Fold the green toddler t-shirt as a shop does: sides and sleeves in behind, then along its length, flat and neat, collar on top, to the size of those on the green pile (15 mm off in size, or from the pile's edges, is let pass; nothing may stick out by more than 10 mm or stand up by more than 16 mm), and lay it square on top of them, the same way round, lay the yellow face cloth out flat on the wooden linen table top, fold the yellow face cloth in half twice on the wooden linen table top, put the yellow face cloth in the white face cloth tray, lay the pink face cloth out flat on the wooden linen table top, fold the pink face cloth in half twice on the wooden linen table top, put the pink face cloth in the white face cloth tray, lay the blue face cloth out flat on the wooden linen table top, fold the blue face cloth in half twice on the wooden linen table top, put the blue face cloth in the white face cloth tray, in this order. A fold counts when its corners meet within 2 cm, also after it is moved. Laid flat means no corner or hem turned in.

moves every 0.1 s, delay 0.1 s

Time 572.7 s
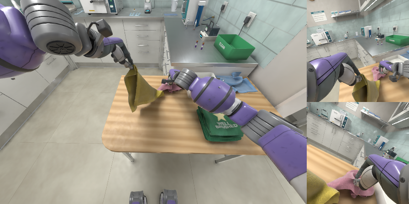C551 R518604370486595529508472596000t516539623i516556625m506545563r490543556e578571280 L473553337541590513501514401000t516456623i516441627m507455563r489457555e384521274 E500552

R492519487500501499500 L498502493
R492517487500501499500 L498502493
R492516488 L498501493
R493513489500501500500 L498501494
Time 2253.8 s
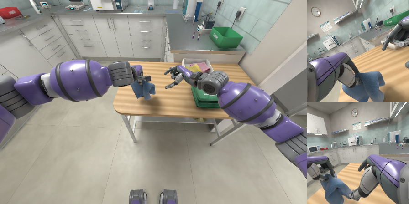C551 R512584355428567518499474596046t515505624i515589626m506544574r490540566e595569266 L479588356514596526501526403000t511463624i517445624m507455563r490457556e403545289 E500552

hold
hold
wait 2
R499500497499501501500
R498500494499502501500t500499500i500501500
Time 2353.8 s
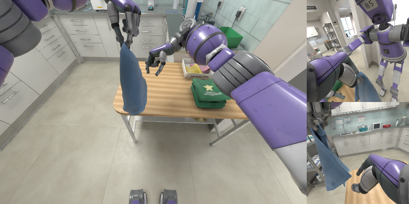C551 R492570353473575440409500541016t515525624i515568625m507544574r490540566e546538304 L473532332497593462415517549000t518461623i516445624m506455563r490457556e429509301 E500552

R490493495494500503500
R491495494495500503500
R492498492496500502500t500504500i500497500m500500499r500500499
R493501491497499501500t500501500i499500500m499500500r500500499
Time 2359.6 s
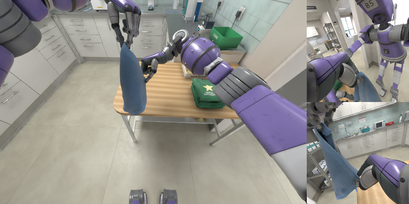C551 R485574343469567433409500541000t516538623i516555624m507545563r490543556e553548301 L473532332498593462414517548000t518461623i516445624m506455563r490457556e429509301 E500552

R505499501503504500500 L498500502499491500500
R506499501503505500500 L498500503500490500500
R506498501502505500500t501515495 L498500503499490499500
R507498502502505500500 L498501504499489499500
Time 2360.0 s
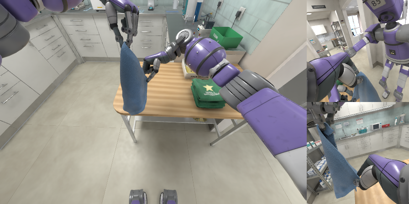C551 R487573343466570437411498546000t516539623i516555624m507545563r490543556e558550299 L473532333502592461409518537000t518461623i516445624m506455563r490457556e424509299 E500552

R508498503503506499500i503484494 L498501504499488499500
R508498503504506499500 L497501504499487499500
R508498502503506500500 L497500504499486499500
R509497502503507500500t501516494i502483493 L497501505499486500500e483506494
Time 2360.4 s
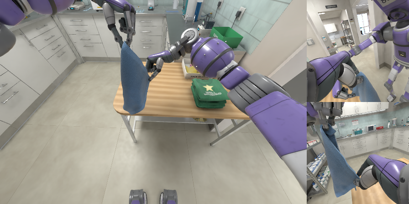C551 R490573345462573443415497553000t516539624i517556625m507545563r490543556e564551297 L472532335510591461404519521000t518461623i516445624m506455563r490457556e417510297 E500552

R509497502504507500500 L497501505499486500500e483509494
R510496503504507500500i503483493 L497501505499485499500e482509494
R510497503504507500500 L496501505498484499500e481508492
R509495503504507500500 L496501505498484499500e481505490
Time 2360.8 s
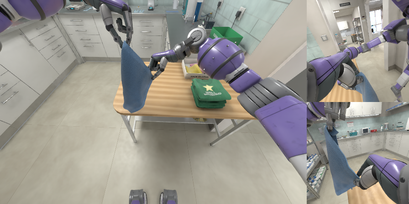C551 R493572346457575451421494561000t515539623i516556625m507545563r490543556e571552294 L471533337518591462402520500000t517461623i516445624m506455563r490457556e410513294 E500552

R510496502504507500500 L497503505499484499500e480503488
R511494503505508500500 L497501506500483499500
R511495502505509499500 L497502506500483499500
R511494503505510498500 L496502506500484499500
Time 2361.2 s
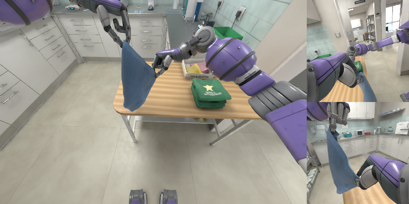C551 R497570347452578460428490568000t515539623i516556625m507545563r490543556e578552291 L471533339528590466405521478000t517460623i516445624m506455563r490457556e402514290 E500552

R511494503506510497500 L496503506500484498500
R512493503506510496500 L496504506501483498500
R513492502507511496500 L497504506501483498500
R513491502507511496500 L497505506501483499500
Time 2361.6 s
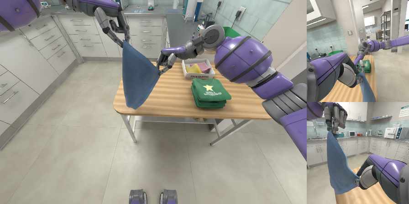C551 R502567349451583474437487577000t515539623i516556625m507545563r490543556e585551287 L469534342537589473413523456000t517460623i516444624m506455563r490457556e395515284 E500552

R512491503506511497500e516489491 L497506507501484499500e486497486
R512490504506511497500 L497506507502483498500
R511490504507510496500 L497506507502483498500
R510491503507510496500 L497507507501483499500
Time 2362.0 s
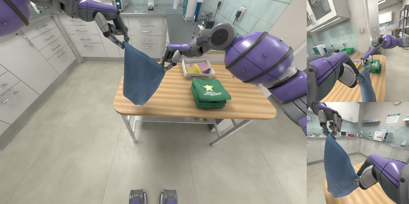C551 R507563351452587491451482585000t515539623i516556625m507545563r490543556e593546283 L468537346544589486428526435000t516460623i516444624m506455563r490457556e388515277 E500552

R509490504506510496500 L497506508501484499500
R508490504506511496500 L498506508502484499500
R507490505506510496500 L498506507502485500500
R506490505505510495500 L498505507503485501500
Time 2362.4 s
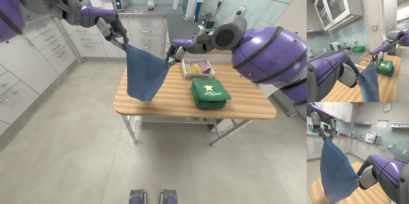C551 R511560353456590504461477589000t514540623i516556625m507545563r490543556e595544281 L468539349547588496443527423000t516460623i516444624m506455563r490457556e385514274 E500552

R506490505505510495500 L498505508503485502500e499486494
R505490505505509494500 L498506508503486502500e501485496
R505491505505509494500 L499505507503487502500
R504491505504509495500 L499506507503487502500
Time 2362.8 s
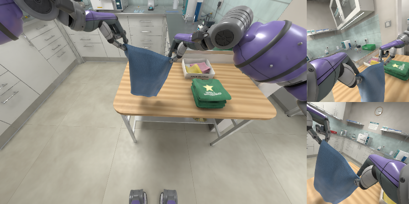C551 R514556356464592516472473592000t514540623i516556625m507545563r490543556e595542282 L467542352545589509459530414000t516460623i516444624m506455563r490457556e385509272 E500552

R503491505504509495500 L499505508503487502500
R503492505504508495500 L499505508503488502500
R503492505504507495500 L499505508503489502500
R502492505504507496500 L500505507503489502500
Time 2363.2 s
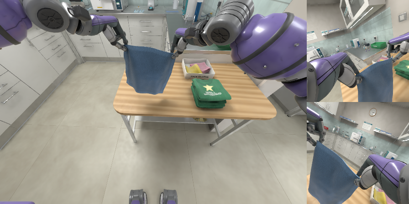C551 R515552358474593526481469593000t514540623i516556625m507545563r490543556e593540284 L466544356540589521474533409000t515460623i516444624m506455563r490457556e386506272 E500552

R501492505503507496500 L500505507503490502500
R501492504503506497500 L500504506502490502500
R502492504503506497500 L499504506502491501500
R501494504503505497500 L500503506502492501500
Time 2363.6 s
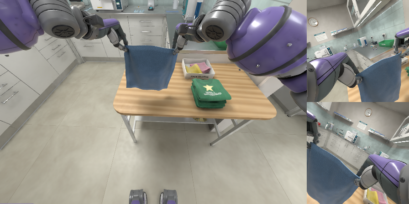C551 R517549360481593532488465593000t514540623i516556625m507545563r490543556e591539286 L466546359534590529486535407000t515460623i516444624m506455563r490457556e388507275 E500552

R501495503502504497500 L500503505502494501500e505498505
R500497502501503498500 L500502503501496501500
hold
hold
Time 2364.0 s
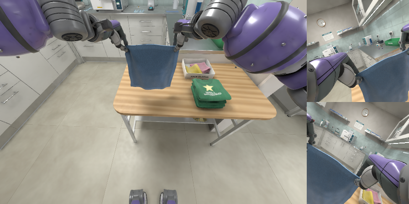C551 R517547362487592536493463593000t514540623i516556625m507545563r490543556e589538288 L466547361530589534494538408000t515460623i516444624m506455563r490457556e389507277 E500552

hold
hold
hold
hold
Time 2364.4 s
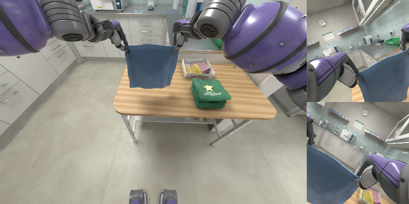C551 R517547362487592536493463593000t514540623i516556625m507545563r490543556e589538288 L466547361529589534494537407000t515460623i516444624m506455563r490457556e389507277 E500552

hold
hold
hold
hold
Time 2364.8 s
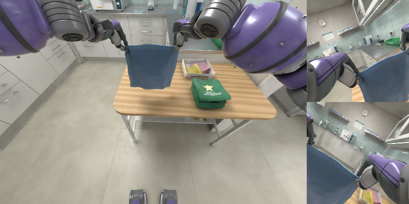C551 R517547362487592536493463593000t514540623i516556625m507545563r490543556e589538288 L466547361529589534494537407000t515460623i516444624m506455563r490457556e389507277 E500552

hold
hold
hold
hold
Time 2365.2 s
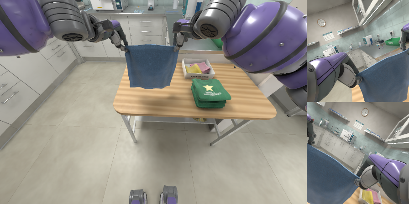C551 R517547362487592536493463593000t514540623i516556625m507545563r490543556e589538288 L466547361529589534494537407000t515460623i516444624m506455563r490457556e389507277 E500552

hold
hold
B501500500
B509500501
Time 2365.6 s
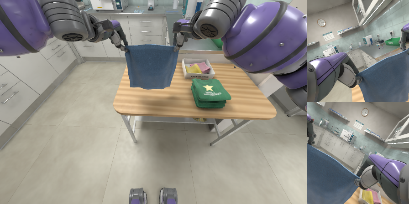C551 R517547362487592536493463593000t514540623i516556625m507545563r490543556e589538288 L466547361529589534494537407000t515460623i516444624m506455563r490457556e389507277 E500552

B524500501
B540500502
B552501503
B555501503
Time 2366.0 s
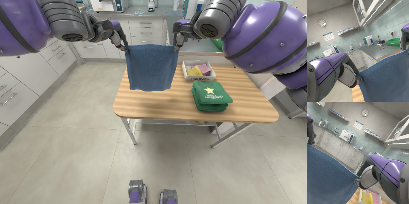C551 R517546362487592537493462592000t514540623i516556625m507545563r490543556e589538290 L466546361529589535494538408000t515460623i516444624m506455563r490457556e389507278 E500552

B550501503
B537500502
B520500502
hold
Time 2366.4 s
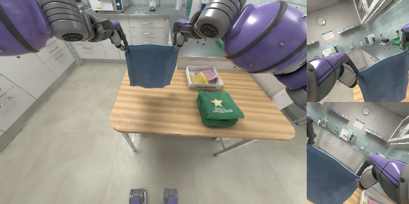C552 R517547362487593536493463593000t514540623i516556625m507545563r490543556e589538288 L466547361530589534494537407000t515460623i516444624m506455563r490457556e389507276 E500552

L500497495501500500500
R500498497 L500498497
hold
hold
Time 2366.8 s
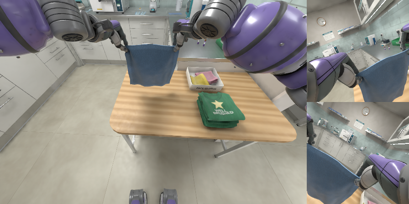C551 R517547362487592536493463593000t514540623i516556625m507545563r490543556e589538289 L466547361530589535494538408000t515460623i516444624m506455563r490457556e389507277 E500552

hold
hold
hold
hold
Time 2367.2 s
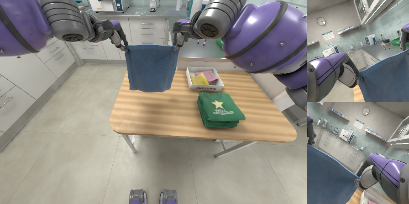C551 R517547362487592536493463593000t514540623i516556625m507545563r490543556e589538288 L466547361529589535494538408000t515460623i516444624m506455563r490457556e389507277 E500552

hold
hold
hold
hold
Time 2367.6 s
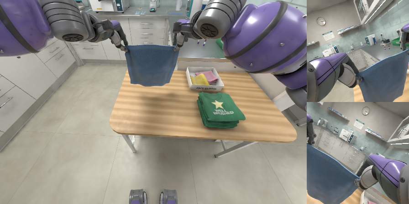C551 R517547362487592536493463593000t514540623i516556625m507545563r490543556e589538288 L466547361529589534494538408000t515460623i516444624m506455563r490457556e389507277 E500552

R500500501 L500500501
R501501507501500500500 L501501507501500500500
R501502514502500500500 L501502514502500500500
R502504519503501500500 L502504519502500501500
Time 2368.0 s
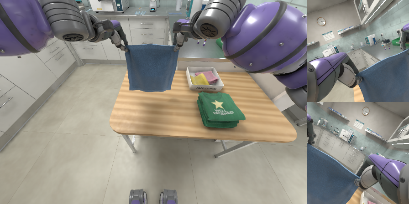C551 R517547364487592537493462592000t514540623i516556625m507545563r490543556e588538289 L466547363529589535494538408000t515460623i516444624m506455563r490457556e390508278 E500552

R503505520503501500500 L502504521503500501500
R503505520503500500500 L502505521503500501500
R502505520503500501500 L502505521504500501500
R502506520504501501500 L502506521504500501500e511503511
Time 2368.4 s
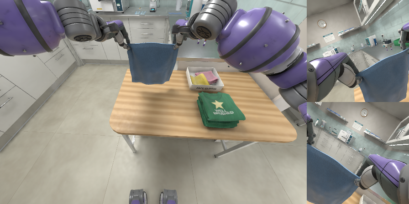C551 R518549371487591540493459591000t514540623i516556625m507545563r490543556e586539290 L466549370528588538494541409000t515460623i516444624m506455563r490457556e393509282 E500552

R503507521504501500500 L502506521504500501500
R502507519504501500500 L501507520504500501500
R502508517505501500500 L501509518504500501500
R502509515505501501500 L501508515505500501500
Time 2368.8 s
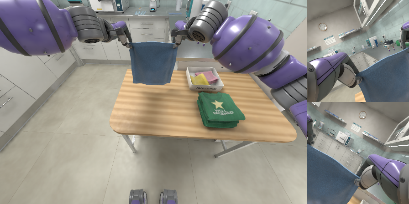C551 R519551379487589544494455589000t514540623i516557625m507545563r490543556e584542291 L467551379527586542493546411000t515460623i516444624m506455563r490457556e397511286 E500552

R502509512505500501500 L501509512505499501500
R501509508505501500500 L501510508505499501500
R500511504504501500500 L501510504504500501500
R500512500503500500500e502506497 L500511501503500500500
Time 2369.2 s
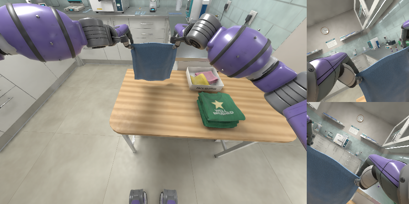C551 R520555384487585550496449586000t514540623i516557625m507545563r490543556e583545291 L468555385526584548492551414000t515460623i516444624m506455563r490457556e400516289 E500552

R500513498503500500500e504506496 L500512499503500499500
R500514497503500500500 L500515497
R500515496 L500515496502500500500
R500515495 L500516495
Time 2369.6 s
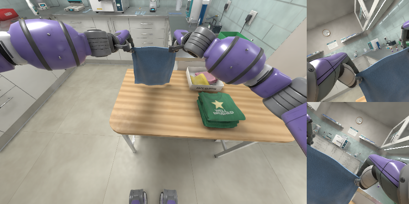C551 R520560384487583554496445584000t514540623i516557625m507545563r490543556e583548289 L468560384526582551493554416000t515460623i516444624m506455563r490457556e399522289 E500552

R501517492 L500517492
R500518488 L500518488e495508496
R500519484499500500500 L500519484499500500500e494507495
R500520481 L500520480498500500500
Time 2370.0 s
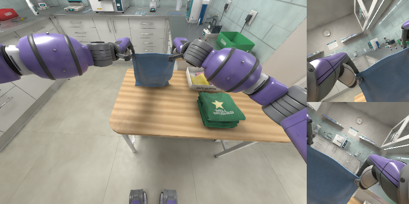C551 R520568380487583554496445583000t514540623i516557625m507545563r490543556e586554286 L468568381525581552492555417000t515460623i516444624m506455563r490457556e397527287 E500552

R500521478498500500500 L499520478
R500521477 L499521477498500500500
R500520477498500500500 L500520477
R500521477 L501520477
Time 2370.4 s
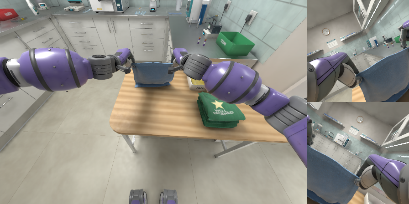C551 R520576371487584553496446584000t514540623i516557625m507545563r490543556e589558280 L467576372525583550492553416000t515460623i516444624m506455563r490457556e393532284 E500552

R500520478499500500500e508507489 L500520478499500500500
R500521478499500500500 L499521478
R500519478499500500500 L500520478499500500500e494508493
R500519477 L500519477499500500500
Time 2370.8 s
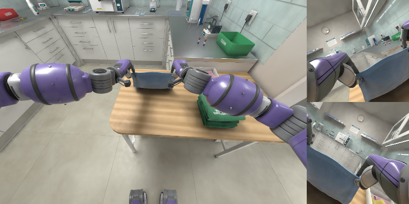C551 R520583363487585552496447585000t514540623i516557625m507545563r490543556e591561277 L468583363525583549492552415000t515460623i516444624m506455563r490457556e391536281 E500552

R500519476499500500500 L501519476
R500520476498500500500 L500520476498500500500
R500519477 L500519477
R500519476 L500519476
